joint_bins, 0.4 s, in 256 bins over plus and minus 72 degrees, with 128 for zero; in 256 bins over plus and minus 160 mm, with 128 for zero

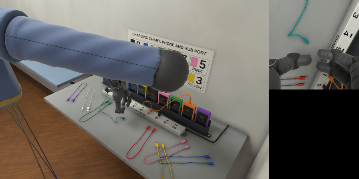R joints 76 52 -104 122 -63 -36 129, 630 -248 941, 29 3 -96, 87 40 28, 9, tips 0 -16 157, 15 16 159, -15 15 159. Torso joints 913. Base. Camera 38 -950 1661, 58 61 -54, 73 -69 1

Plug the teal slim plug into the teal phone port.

136 115 122 120 112 144 84 25 128 128 128 128 128 128 128 128 128 128 128 128 128
